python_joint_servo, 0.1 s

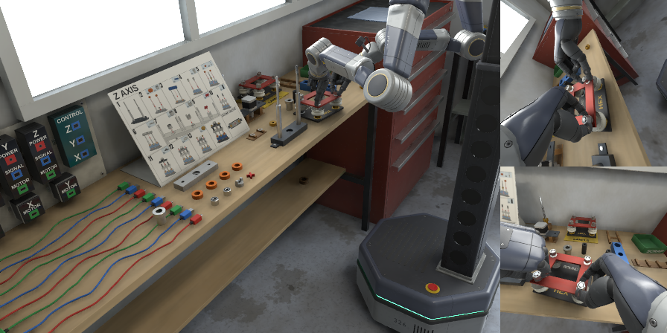R joints -33 -7 -11 102 -22 -51 75, 387 55 79, 12 52 -85, 97 -23 -1, 5, tips 14 32 125, 16 60 125, 7 45 63, -10 42 56, -22 42 51. L joints -91 -35 72 104 56 -60 -60, 401 159 80, 23 7 -97, -28 96 0, 6, tips 15 -32 125, 16 -60 126, 7 -45 63, -10 -42 56, -22 -42 51. Torso joints 669. Base. Camera -336 1414 698, 56 -65 -51, -79 -61 -8
right.servo_j([-0.580, -0.128, -0.190, 1.776, -0.383, -0.897, 1.307])
right.gripper.move(0.005)
right.move_thumb(0.014, 0.032, 0.125)
right.move_index(0.016, 0.060, 0.125)
right.move_middle(0.007, 0.045, 0.063)
right.move_ring(-0.010, 0.042, 0.056)
right.move_little(-0.022, 0.042, 0.051)
left.servo_j([-1.594, -0.613, 1.264, 1.824, 0.978, -1.040, -1.050])
left.gripper.move(0.006)
left.move_thumb(0.015, -0.032, 0.125)
left.move_index(0.016, -0.060, 0.126)
left.move_middle(0.007, -0.045, 0.063)
left.move_ring(-0.010, -0.042, 0.056)
left.move_little(-0.022, -0.042, 0.051)
torso.move(0.669)
base.move(0.000, 0.000, 0.000)

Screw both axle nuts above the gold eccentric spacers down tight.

right.servo_j([-0.552, -0.122, -0.063, 1.771, 0.005, -0.829, 0.792])
right.gripper.move(0.008)
right.move_thumb(0.014, 0.030, 0.125)
right.move_index(0.016, 0.063, 0.125)
right.move_middle(0.007, 0.045, 0.062)
right.move_ring(-0.010, 0.041, 0.057)
right.move_little(-0.022, 0.041, 0.051)
left.servo_j([-1.457, -0.523, 1.148, 1.890, 0.722, -1.008, -0.786])
left.gripper.move(0.008)
left.move_thumb(0.017, -0.030, 0.125)
left.move_index(0.016, -0.063, 0.126)
